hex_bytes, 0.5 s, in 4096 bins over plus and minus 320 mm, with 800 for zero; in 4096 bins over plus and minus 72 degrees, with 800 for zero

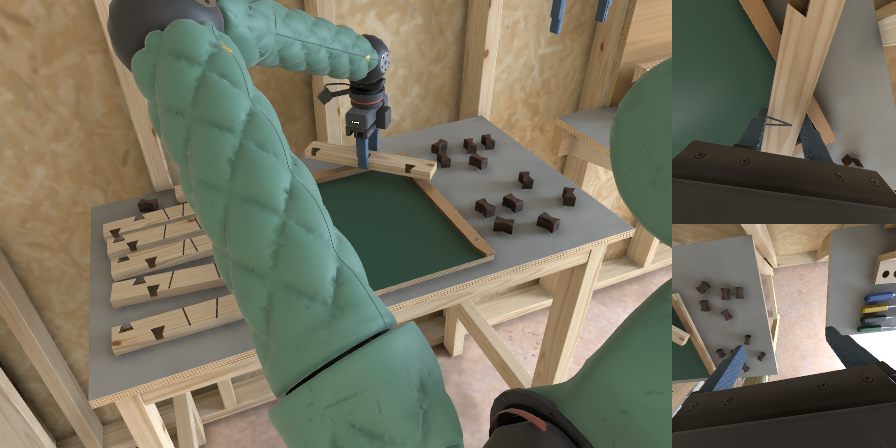R 463 362 1103, 0 100 0, 90 0 44, 110. L 31 575 980, 0 100 0, 43 0 90, 44. Camera 641, -4 61 79, 100 6 0

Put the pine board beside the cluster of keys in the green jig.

7FC8027FF8008008000008E76E88247FC7F23AFAF8
